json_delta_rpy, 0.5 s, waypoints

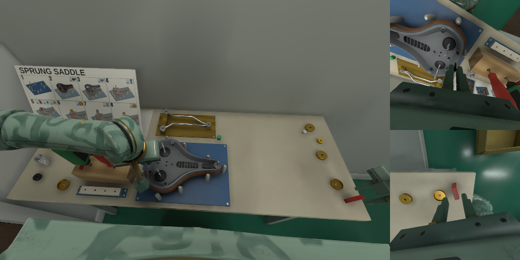R 281 -516 67, 0 0 -100, -97 -23 0, 32. L 322 167 136, 22 4 -98, -22 98 -1, 8. Base. Camera 123 4 616, 56 4 -83, 6 -100 0

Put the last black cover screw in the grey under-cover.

{"right": {"position": {"x": 0.1, "y": 0.0, "z": 0.0}}, "left": {"position": {"x": 90.4, "y": -52.5, "z": 19.1}, "rotation": {"roll": -0.2, "pitch": 0.4, "yaw": 11.2}, "grip": 0.05}, "base": {"forward": 0.3, "left": 0.2, "turn_left": 0.0}}
